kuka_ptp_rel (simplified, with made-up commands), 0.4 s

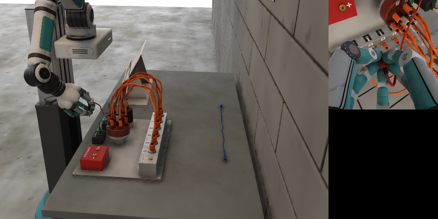R joints 87 50 91 34 74 -138, 216 -462 231, 52 48 -71, 65 32 69, 12, tips 0 -18 144, 11 -4 146, 8 9 144, -8 9 144, -11 -4 147. Torso joints 867. Base. Camera 625 -1708 832, -8 90 -42, 100 9 0

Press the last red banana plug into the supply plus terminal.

PTP_REL {A1 -2.99, A2 12.23, A3 -9.53, A4 -2.82, A5 -2.92, A6 -12.66}
GRIP(11.8)
SET_index({index_x 1.0, index_y 0.1, index_z 0.0})
SET_middle({middle_x 0.0, middle_y 0.0, middle_z -1.0})
